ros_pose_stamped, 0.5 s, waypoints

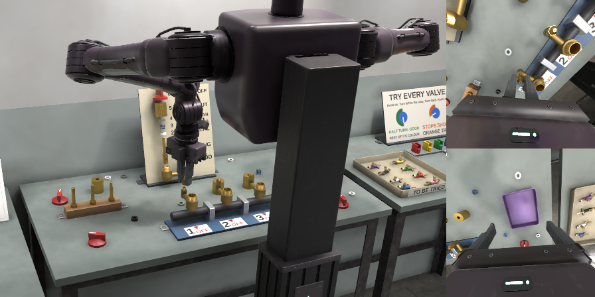R 395 -386 174, 0 0 -100, -10 -100 0, 110. L 321 114 113, 0 0 -100, -89 -46 0, 16. Base. Camera -1121 741 896, 82 -42 -40, -43 -90 6
right_pose: {position: {x: 0.3950, y: -0.3856, z: 0.1738}, orientation: {x: 0.999, y: -0.049, z: -0.001, w: 0.001}}
right_gripper: {position: 0.1100}
left_pose: {position: {x: 0.3208, y: 0.1138, z: 0.1133}, orientation: {x: 0.855, y: -0.518, z: -0.001, w: 0.001}}
left_gripper: {position: 0.0160}
base: {forward: 0.0000, left: 0.0000, turn_left: 0.000}

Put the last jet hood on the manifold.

right_pose: {position: {x: 0.3952, y: -0.3853, z: 0.1742}, orientation: {x: 0.999, y: -0.045, z: 0.001, w: -0.002}}
left_pose: {position: {x: 0.3211, y: 0.1141, z: 0.1132}, orientation: {x: 0.932, y: -0.363, z: -0.002, w: 0.000}}
left_gripper: {position: 0.0111}
base: {forward: -0.0007, left: -0.0006, turn_left: 0.000}
